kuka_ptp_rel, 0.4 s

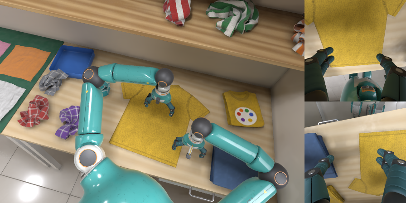R joints 128 58 -61 123 113 -100 -4, 374 -75 926, -2 0 -100, -20 98 0, 106, tips 0 -62 146, 12 61 147, -12 61 147. L joints 135 67 -70 106 -66 102 -13, 464 135 973, 0 0 -100, 8 -100 0, 105, tips 0 62 145, 12 -61 147, -12 -61 147. Torso joints 314. Base. Camera -13 -64 1842, 48 24 -84, 53 -85 6

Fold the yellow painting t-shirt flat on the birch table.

R: PTP_REL {A1 1.84, A2 -13.89, A3 -3.64, A4 -5.83, A5 -4.39, A6 2.24, A7 6.69}
R: GRIP(90.9)
R: SET_thumb({thumb_x 0.0, thumb_y 2.7, thumb_z 0.6})
R: SET_index({index_x 0.0, index_y -4.7, index_z 0.5})
R: SET_middle({middle_x 0.0, middle_y -4.7, middle_z 0.5})
L: PTP_REL {A1 -6.68, A2 8.88, A3 -0.11, A4 1.69, A5 -4.12, A6 -1.68, A7 -7.78}
L: GRIP(86.4)
L: SET_thumb({thumb_x 0.0, thumb_y -8.0, thumb_z 0.1})
L: SET_index({index_x 0.0, index_y 6.3, index_z 0.0})
L: SET_middle({middle_x 0.0, middle_y 6.3, middle_z -0.1})
